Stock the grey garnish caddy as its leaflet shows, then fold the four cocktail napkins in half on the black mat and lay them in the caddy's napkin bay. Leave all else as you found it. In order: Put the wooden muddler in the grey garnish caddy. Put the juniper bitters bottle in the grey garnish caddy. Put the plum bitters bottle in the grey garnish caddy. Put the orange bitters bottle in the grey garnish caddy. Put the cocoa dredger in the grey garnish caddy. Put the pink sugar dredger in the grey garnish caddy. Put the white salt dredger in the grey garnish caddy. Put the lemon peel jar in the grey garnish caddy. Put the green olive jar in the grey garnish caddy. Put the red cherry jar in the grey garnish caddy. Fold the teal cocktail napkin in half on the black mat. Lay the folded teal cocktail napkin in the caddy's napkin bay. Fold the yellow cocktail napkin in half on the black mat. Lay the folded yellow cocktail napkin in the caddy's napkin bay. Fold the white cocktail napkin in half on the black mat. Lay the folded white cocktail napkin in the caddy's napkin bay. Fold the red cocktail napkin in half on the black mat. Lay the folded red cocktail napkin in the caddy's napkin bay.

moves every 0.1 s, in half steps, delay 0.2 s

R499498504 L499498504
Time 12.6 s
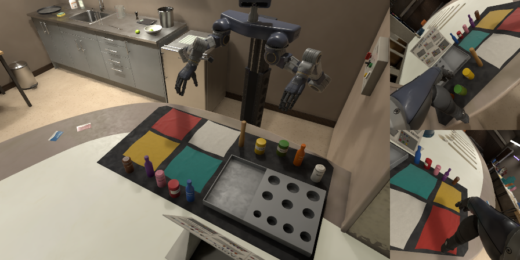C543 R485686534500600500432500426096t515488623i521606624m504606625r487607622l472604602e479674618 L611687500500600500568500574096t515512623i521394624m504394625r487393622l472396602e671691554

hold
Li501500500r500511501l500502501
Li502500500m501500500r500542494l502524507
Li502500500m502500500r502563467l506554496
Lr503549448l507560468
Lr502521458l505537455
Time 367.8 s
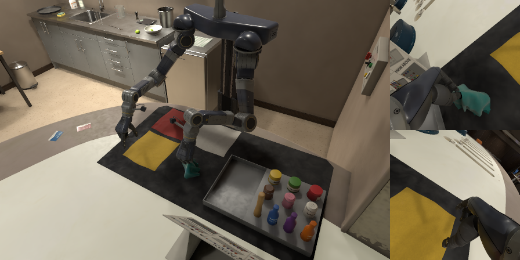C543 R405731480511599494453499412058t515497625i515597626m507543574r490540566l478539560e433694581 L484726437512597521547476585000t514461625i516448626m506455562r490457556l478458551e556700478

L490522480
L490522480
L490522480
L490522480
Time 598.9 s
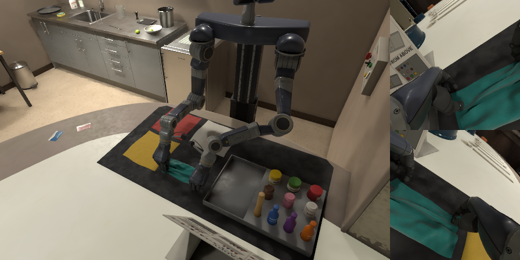C543 R458746444512599496452502412000t516551623i516565625m506545563r490543556l478542551e494710540 L494746417489599507551499586022t515483625i515436626m507456575r490460566l479461560e590682451

Li501509499
Li501510499
Li501511498
Li502511498
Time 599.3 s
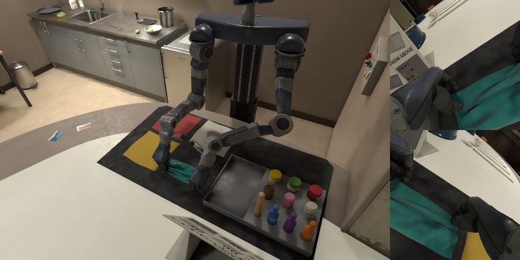C543 R458746444512599496452502412000t516551623i516565625m506545563r490543556l478542551e494710540 L494746417489599507551500586020t515483625i515439627m507456575r490460566l479461560e590682451

Lt500495499i501508498
Lt501487498i502511496m500500498r500500498l500499498
Lt502478495i504518492m500500497r500500497l500500497
Lt502474493i504521489m500500497r500500497l501500497
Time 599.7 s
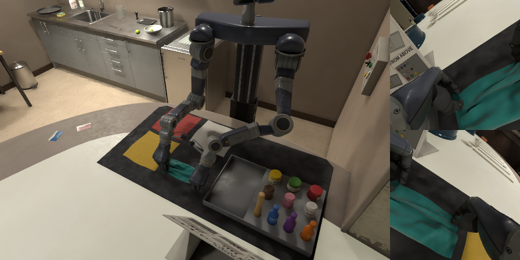C543 R458746444512599496452502412000t516551623i516565625m506545563r490543556l478542551e494710540 L494746417489599507551499586012t515481624i517451625m507456575r490460566l479461560e590682451

L502504500t502478494i503515492m500500497r500500497l501500497
L502504500m500500497r500500497
Lt503480494m500500497r500500497l500500498
L504506499t503479494m500500497r500500497l500500498
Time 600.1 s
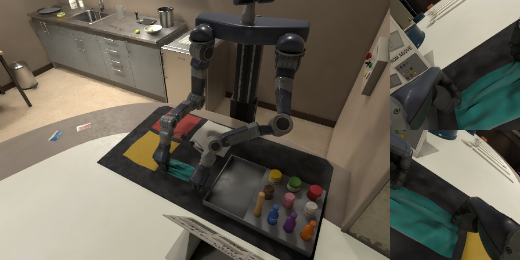C543 R458746444512599496452502412000t516551623i516565625m506545563r490543556l478542551e494710540 L494747418490599508551499586000t515470623i519462621m507456571r490460563l479461556e590682451

Lt503479493m500500497l500500498
Lm500500497r500499497l500499498
Lt503478493m500500497
L504504499m500500497l500499499
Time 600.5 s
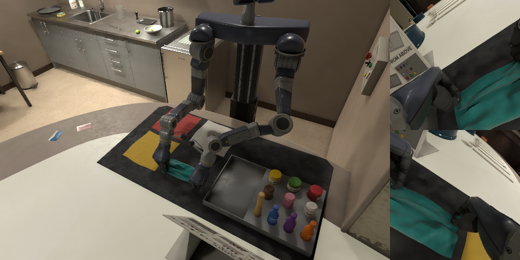C543 R458746444512599496452502412000t516551623i516565625m506545563r490543556l478542551e494710540 L494747418489599508551499586000t514469623i519462621m507456567r491460559l479461553e590682451

Lm500499498r499499499l500499499
hold
Lm500499499r499499499l500499499
Lr500498499
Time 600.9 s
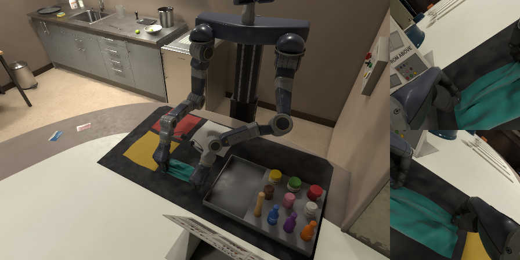C543 R458746444512599496452502412000t516551623i516565625m506545563r490543556l478542551e494710540 L494747418490599508551498586000t514469624i519461621m507455563r490459557l478459551e590682451

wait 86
L505502497
L505498497t503486496i501503498m500501502r500501502l500501501
L504494499t502503500i498480505m500501506r500503503l501502505
L502488500t502516501i496462505m500503508r500502508
L502482502t501519501i497465503m500501508r500501505l501501506
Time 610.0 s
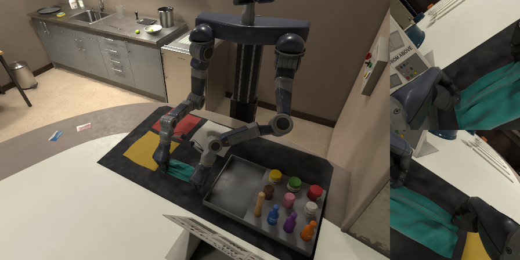C543 R458746444512599496452502412000t516551623i516565625m506545563r490543556l478542551e494710540 L494747417490599508551498586000t514467623i519458622m507456564r490458557l478459552e590682451

L501480504i497474499m500500506r500500503
L505484507502500498500i498486497r500500502l500501502
L506488509505500497500i499497499r500500502l500500502
L508492510505500497500i500503500r500500502
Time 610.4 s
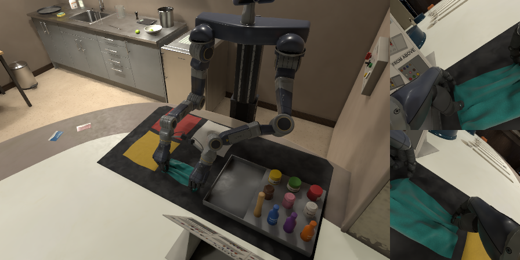C543 R458746444512599496452502412000t516551623i516565625m506545563r490543556l478542551e494710540 L494743418490599508551498586032t515485624i515419625m507457573r490460563l479461558e591682450

L508496512505500495500r500500502
L508498514507500495500
L509498516507500495500
L510498514507500497500
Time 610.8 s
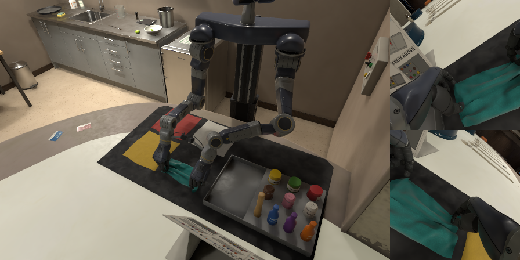C543 R458746444512599496452502412000t516551623i516565625m506545563r490543556l478542551e494710540 L496742420493599512550493586033t515486624i515420625m507457574r490460566l479461560e591681450

L510498514507500497500
L510498514507500495500
L508496514507500495500
L508496514507500495500
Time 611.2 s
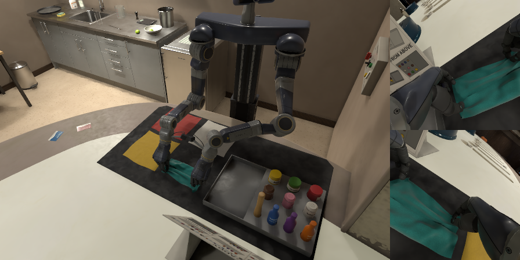C543 R458746444512599496452502412000t516551623i516565625m506545563r490543556l478542551e494710540 L498742423496598517550487586033t515486624i515420625m507457574r490460566l479461560e592681450

L508498514507500495500
L508500512
L506504509504500499500
L505508505
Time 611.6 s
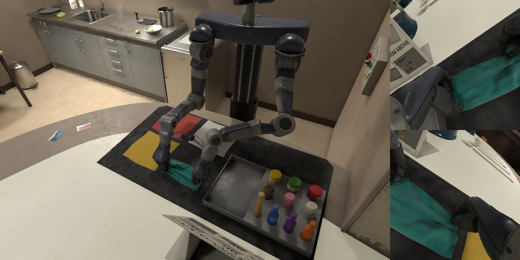C543 R458746444512599496452502412000t516551623i516565625m506545563r490543556l478542551e494710540 L499741426499598522550481585032t515486624i515420625m507457574r490460566l479461560e591681450

L504510503500500498500
L502510502
L502508502e496496497
L502506502
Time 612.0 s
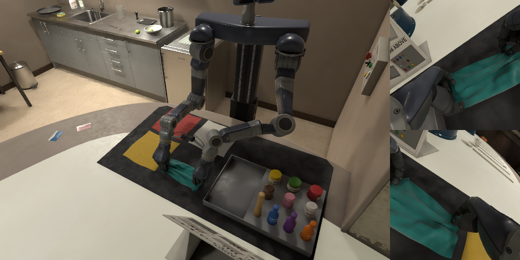C543 R458746444512599496452502412000t516551623i516565625m506545563r490543556l478542551e494710540 L500743426500597523549480585032t515486624i515420625m507457574r490460566l479461560e591681450

L502504500
L502504502
L502502502i500501500
Lt500495500i501505500m500500499r500500499l500500499
